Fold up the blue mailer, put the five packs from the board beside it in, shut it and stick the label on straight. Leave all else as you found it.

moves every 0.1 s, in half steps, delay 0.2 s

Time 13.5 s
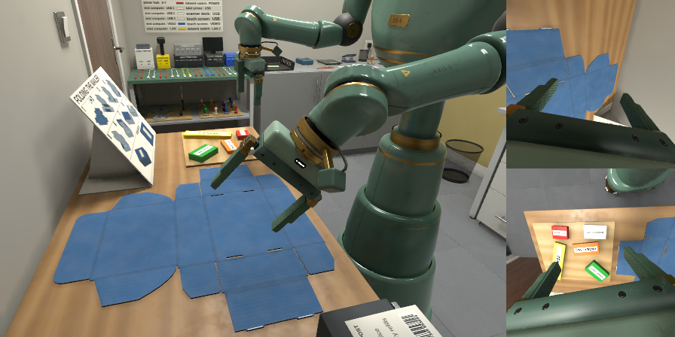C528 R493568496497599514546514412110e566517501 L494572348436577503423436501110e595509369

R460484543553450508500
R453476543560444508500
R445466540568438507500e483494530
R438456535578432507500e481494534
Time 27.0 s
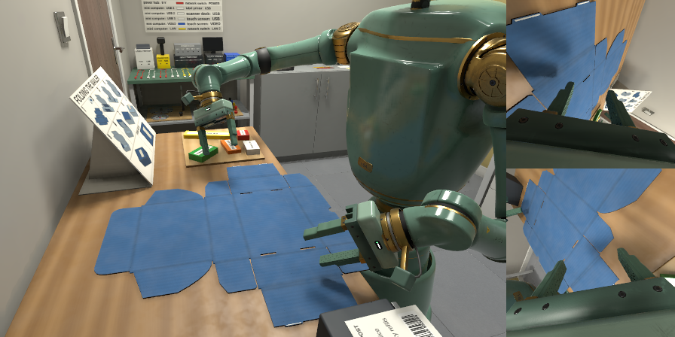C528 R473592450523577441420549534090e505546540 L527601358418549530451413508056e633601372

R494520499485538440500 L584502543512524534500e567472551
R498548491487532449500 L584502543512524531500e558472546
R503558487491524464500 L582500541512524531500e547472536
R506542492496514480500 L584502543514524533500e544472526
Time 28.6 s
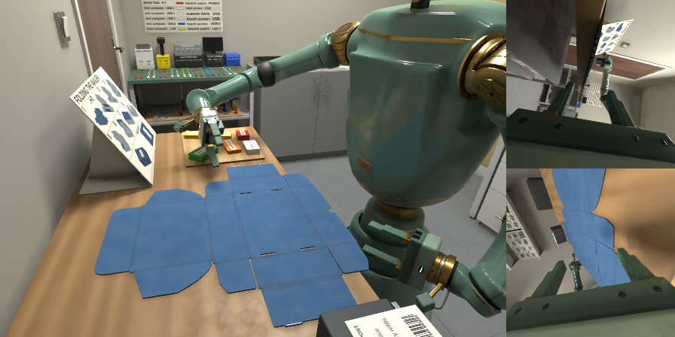C528 R472598450533548419482588544090e509557539 L559615382423499563500400499056e652594394

L456498538
L472498526
L486498511
hold
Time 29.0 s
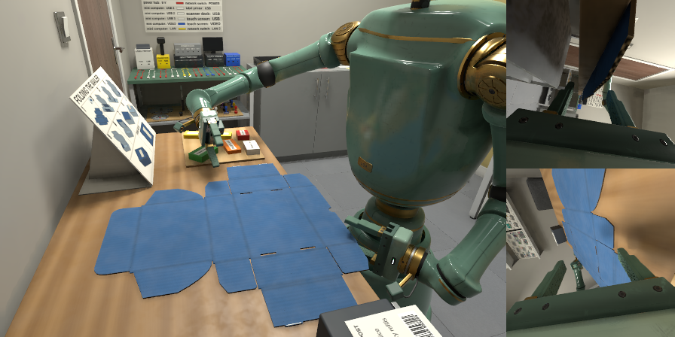C528 R472598450534548419482588544090e509557539 L549616390423500564500400499056e646597399

L500500500
L500500500498500501460
L500500500498500501460
L502500499500500500460
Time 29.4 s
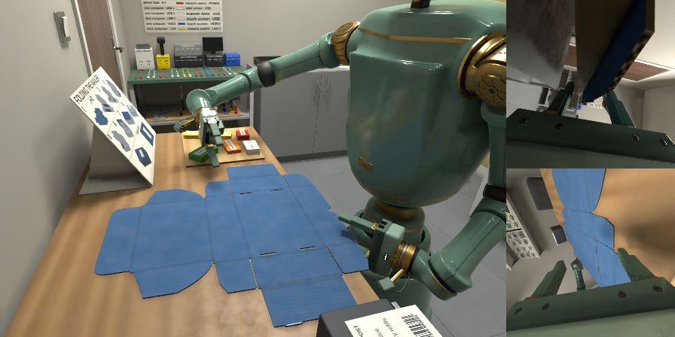C528 R472598450534547419482588544090e509557539 L547616392423500563500400500056e645597400

L503500500500500500473
hold
hold
L500496500502500499500
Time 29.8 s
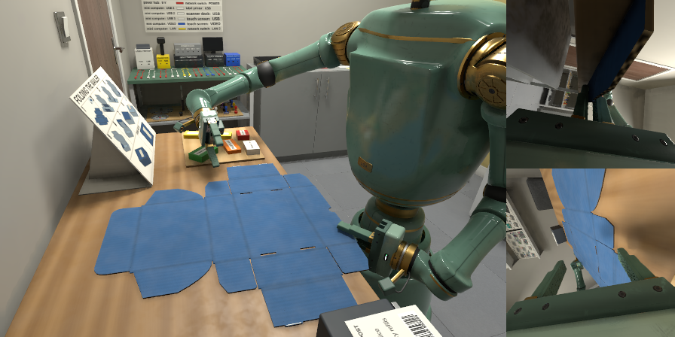C528 R472598450534547419482588544090e509557539 L547616392423500564500400500003e645597400

L504478502502500496500e508496506
L510458502501500492500e519490505
L513448503502500490500e526486500
L514444504504500489500e528486493
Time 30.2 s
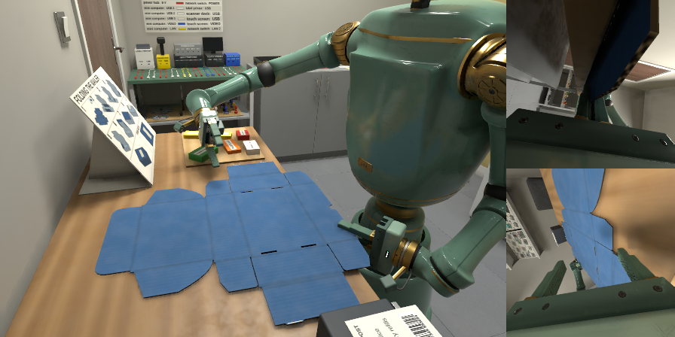C528 R472598450534548419482588544090e509557539 L547615392423501563498400499003e645597400

L511446504504500492500e525488490
L511448504502502490500e523490487
L513446503502502490500
L513446503502500490500
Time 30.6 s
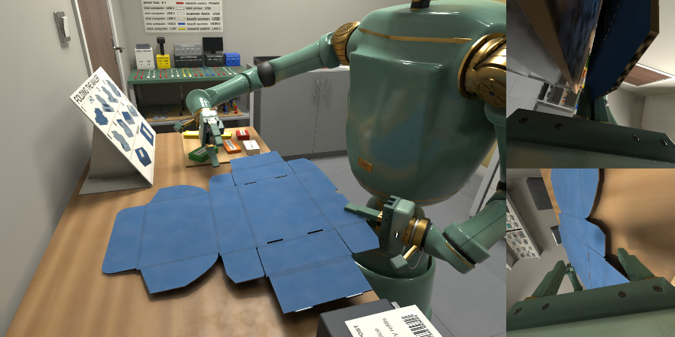C528 R472598450534547419482588544090e509557539 L550602392423507563489401498003e651594399

L513446503505500491500
L511450504504500492500
L507468502502500496500
L504488502
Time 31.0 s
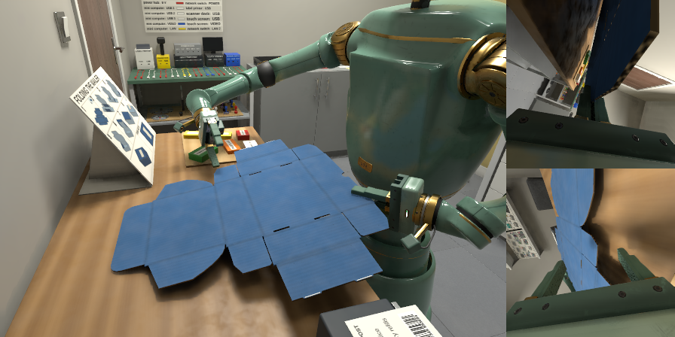C528 R472598450534547419482588544090e509557539 L552591393424512564480402496003e656591395

hold
hold
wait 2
L500498500
L500498497
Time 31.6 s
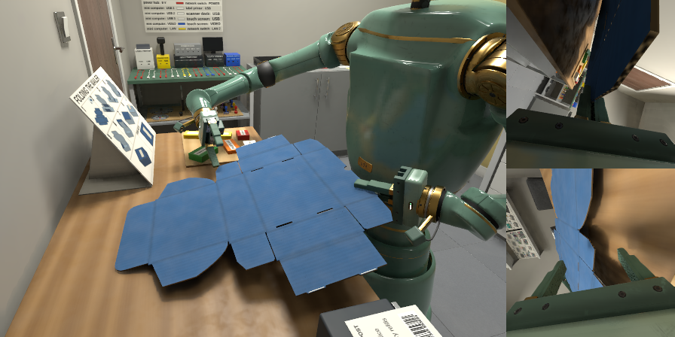C528 R472598450534547419482588544090e509557539 L553589393424513563479402495003e658590393

hold
hold
hold
R507500471495486497500
R515500442489474493500
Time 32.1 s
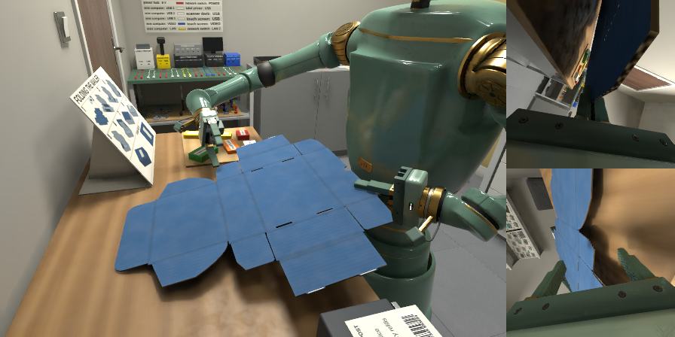C528 R472598450534548419482588544090e509557539 L553588393424513564479402495003e658590392

R515502426485468491500
R516504428485468491500
R516504428488468492500
R516502431489470493500
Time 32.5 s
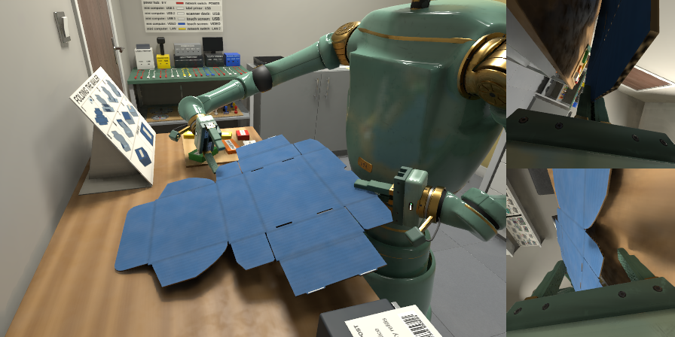C528 R474599440547540422479591535090e504559526 L553588393424513564479402495003e658590392

R514498437493482495500
R512498449496494498500 L500504500500500503500e495504509
R509494472490498503500 L501528502497500515500e488504530
R505490491479498506470 L501556502494500528500e479508548
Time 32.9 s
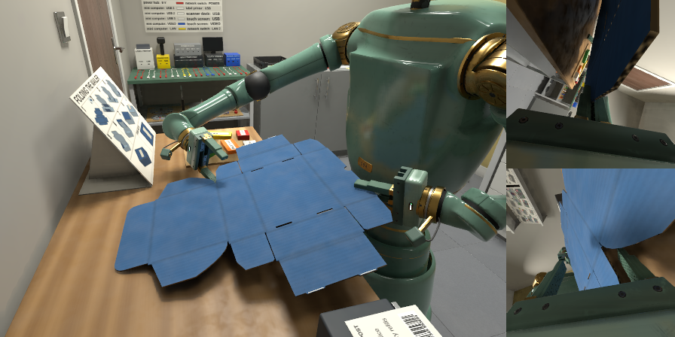C528 R477599425564531430479595523090e500559501 L553589392424513564479402495003e658590392

R506488501474498506500 L500572500494500533500e472510548
R507488502473498504460 L500576500491500533500e467514532
R506486501473496504460 L500576500491498533500e465516521
R506488501477496503460 L500570500492498532500e463520512
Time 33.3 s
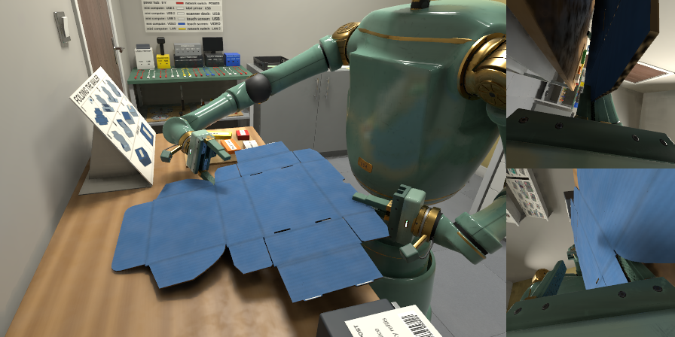C528 R479598422565524428476596511091e501561499 L553599393423502564496400498003e654592400

R503492500486498501460 L500544500494498521500
R501496502494500502460
R503498500498500501469
R503498500 L500500500
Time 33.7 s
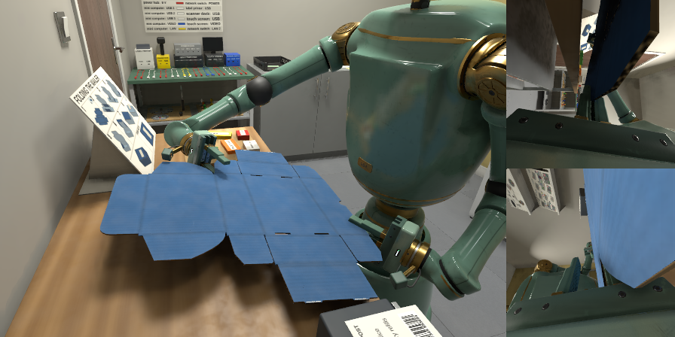C528 R479596422566514426473596495031e501563498 L553612393424488563518402503003e647596403

hold
R502500499498500504500 L498498501502500496500
R503502500493498526500 L498496501505500483500
R504506502489498550500 L497496500506500469500
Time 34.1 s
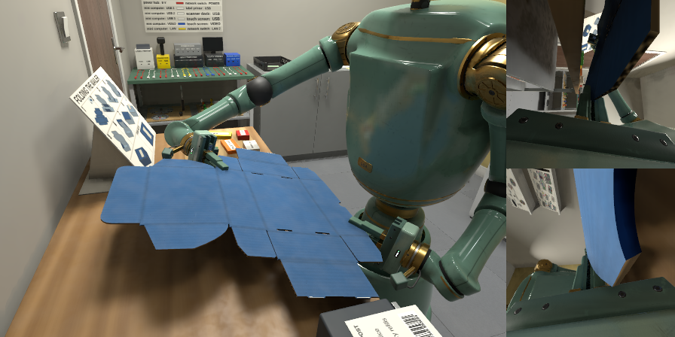C528 R479596422565514426473596494003e502563498 L553612393423489563518402504003e647595403

R507512502486498565500 L492492499508500460500
R507518502484498569500 L489492499510500456500e515494477
R506520501484496572500 L480492498510500456500e506502469
R504520499484496572500 L471494496510500456500e494508458
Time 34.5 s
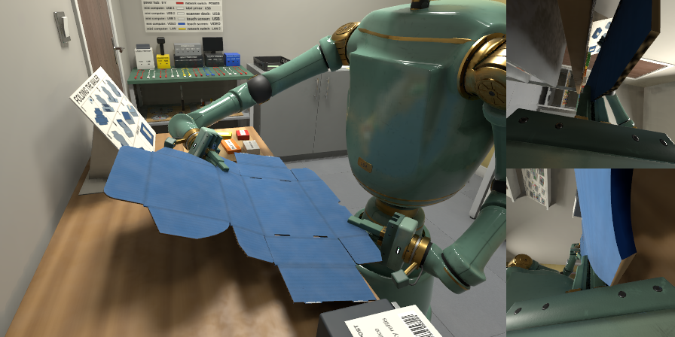C528 R479597422559528424446583488003e502563508 L553612392422501563499400500003e650594401

R504518499486496571500 L464492493511500453500e485514440
R503516497485498567500 L458488493511500450500e474516421
R503510497485498561500 L455486493510500443500e461518398
R502502496488496551500 L455482493512502436500e443512376
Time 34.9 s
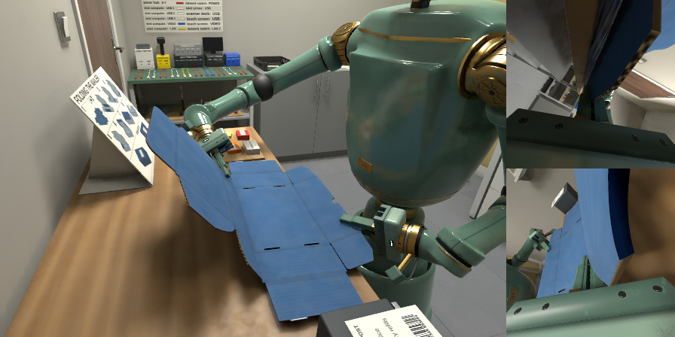C528 R479601422539545420412543481003e505565520 L547610391426520564467406491003e650595393

R503502497493496529500 L459480494516502425500e422500350
R505504496 L463478496519502415500e399482332
R506506495 L465484495519502412500e379462335
R506508495 L465490492519502412500e368450363
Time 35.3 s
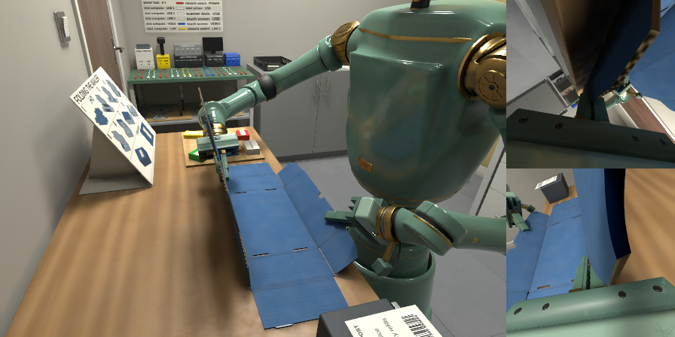C528 R478602423521550416402506479003e509567527 L539606389442544568429432483003e640597368

L468498492517502419500e376450405
L472504491513502430532e395456441
L485508494509500457500
L493502498503500485500
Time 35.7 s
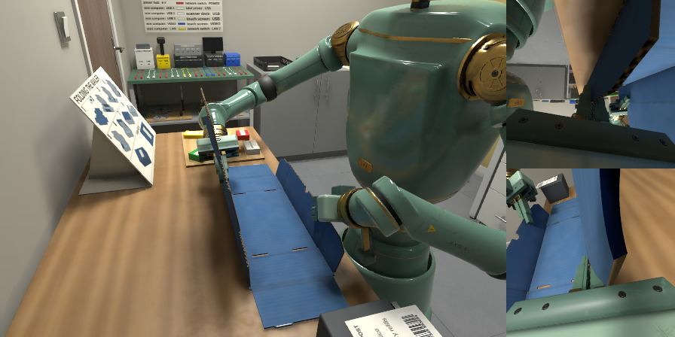C528 R478603423521549416402506479003e509567527 L531602388475560576403487478003e615588339

hold
L494496499
L468490492498500504500
L443484487498500507500
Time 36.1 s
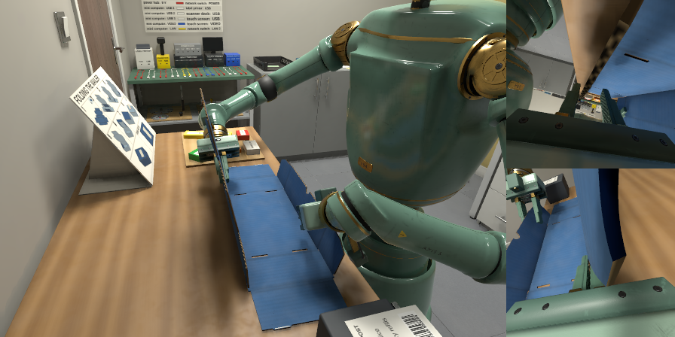C528 R479603422521549416402507479003e509567527 L529603387487561578403507478036e607585336

L439494488
L448512490
L460522492e469512522
L469524494500498503500
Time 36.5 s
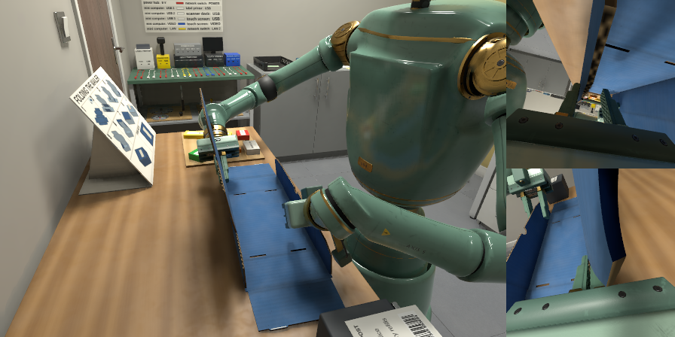C528 R478603422521549415402506480003e509567527 L521602385486561578402504479036e599584336

L482520497
hold
L513492503
L529476507
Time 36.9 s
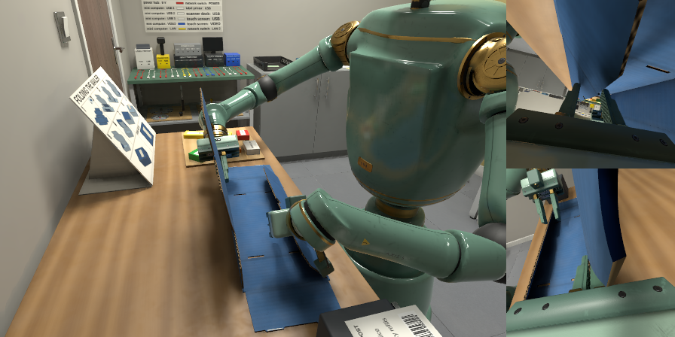C528 R478603422521549415402506480003e509567527 L514606384485561578402504479036e594585339

L547470511
L560474513501500507500
L576488518493500536500e611500484
L587500522486500568500e662492490
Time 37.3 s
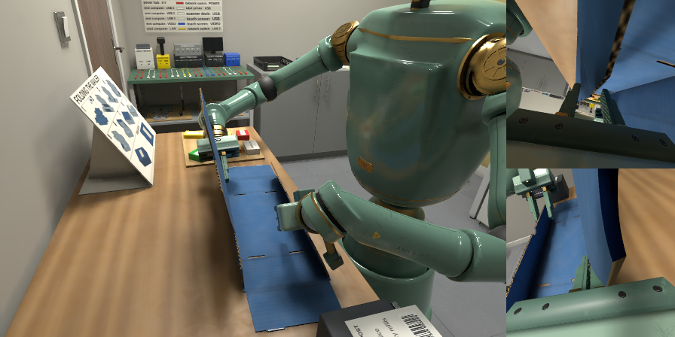C528 R479603422521549415402507479003e509568527 L520602385485561577403504478035e599584336

L568500517487500560500e634484497
L530498509493502529500e562488501
hold
hold
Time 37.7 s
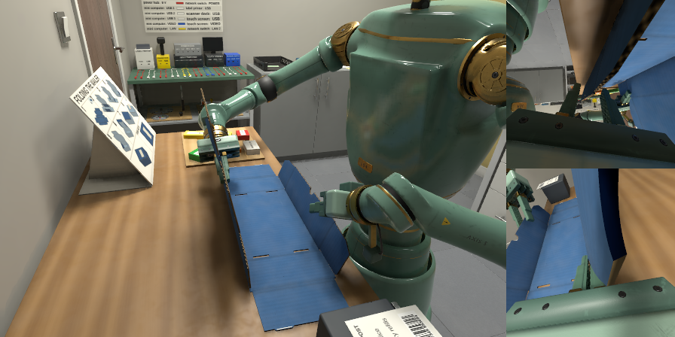C528 R479603422522549416403507478003e509568527 L535601389464558573407469478035e625583334

hold
R500504503 L505506465497498500500
R500506503 L509516428493496498500
L511520412490496498500e524468478
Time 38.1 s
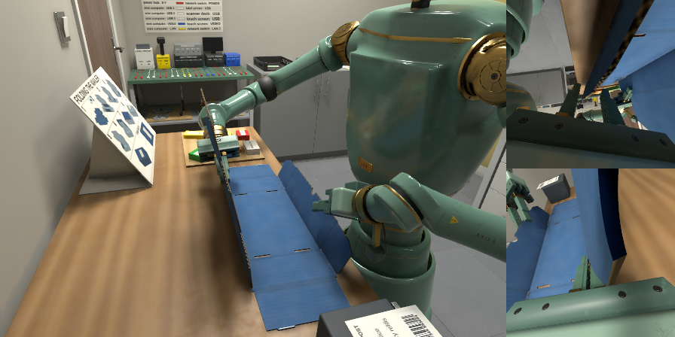C528 R479603422523549416403508478003e509567526 L536601389462558572408466480035e626582334

L509520413489498496500e519474482
L509520416487498497500
L504518419490498498500
L479506442493498498500
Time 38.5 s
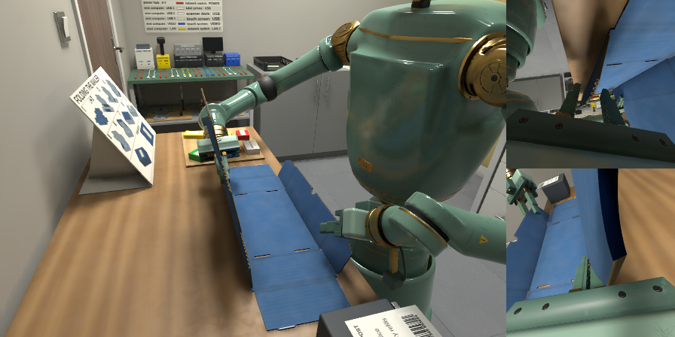C528 R479603422522549416403507478003e509567526 L538605372461562568408466479035e631576330

L450490471
L436482498e435514496
L435478515e433520503
L440480534
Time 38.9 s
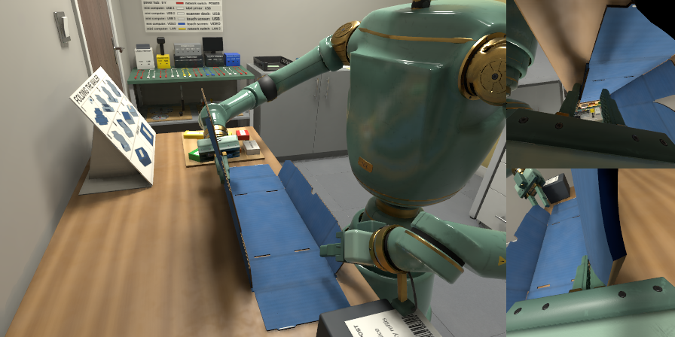C528 R479603422522549416403507478003e509567526 L533606360462566564408466480035e627573327

L447484549
L455486562
L467490568
L495500573e487526526
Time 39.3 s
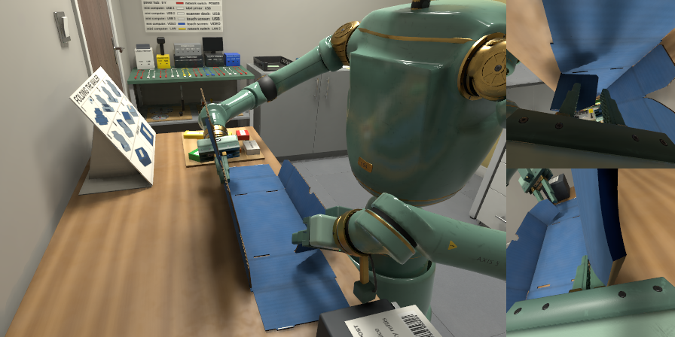C528 R479603422522549416403507478003e509567526 L521602366462567564408466480035e613577328

L518510570e510528525
L521510548
L511504514
L507502455498498491500
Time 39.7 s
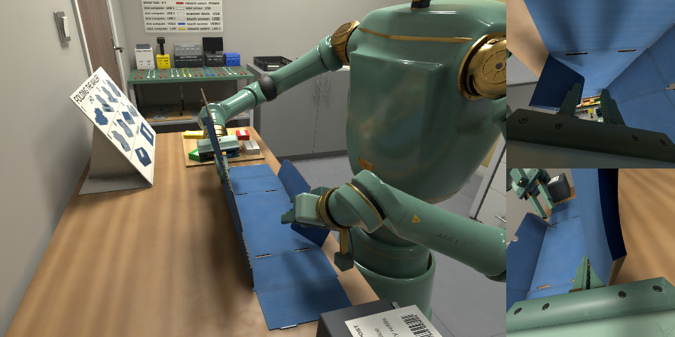C528 R479603422523549416403507478003e509567526 L519602381462567564408466480035e609582332

L511500403494498479529
L511498377493498475500e492442452
L504498378494498474500e481450464
L479498388494498474500e450460476
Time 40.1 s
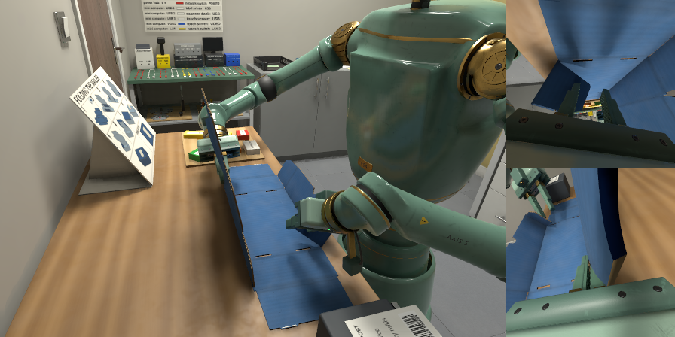C528 R479603422523549416403507478003e509567526 L521603373466570562406472480052e611577328

L449498402493498475500e414468490
L419500429491498476500e383476508
L405504459492498478500
L417514506492498478500
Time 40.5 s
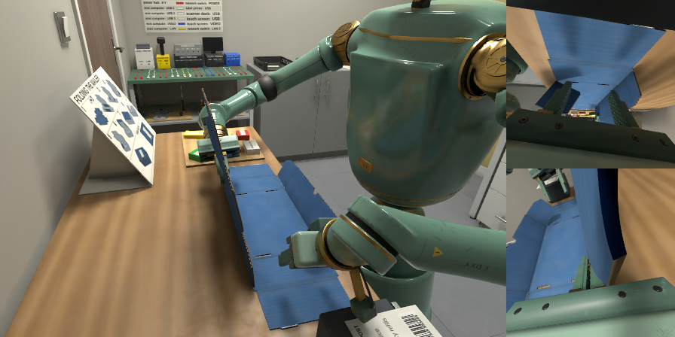C528 R479603422523549416403507478003e509567526 L517603350478578559403489479064e601568323

L447522543495498481500
L498522551515498493500
L540514542537498504500
L560504539532498508500
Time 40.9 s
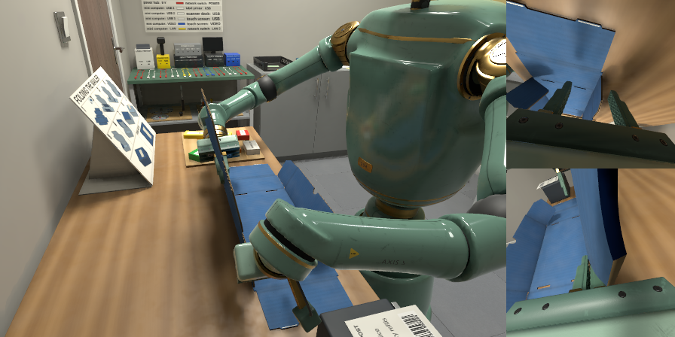C528 R479603422523549416403508478003e509567526 L501605349491582556402504478064e578565329

L558496546
L545496561e550520498
L532496572e531522506
L516498577
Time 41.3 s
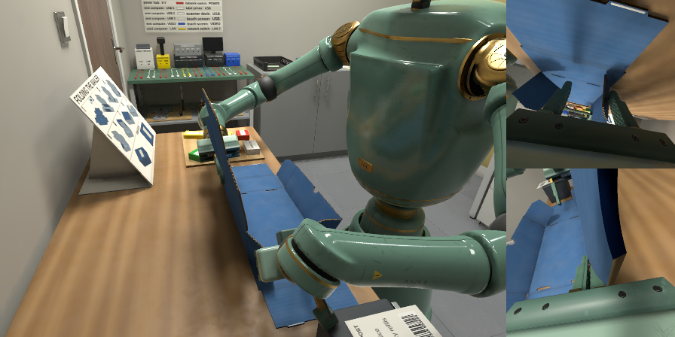C528 R479603422523549416403507477003e509567526 L511607357488571570403505478064e590571327

R498506501 L502500576
L477500567
L456500557
L446500539
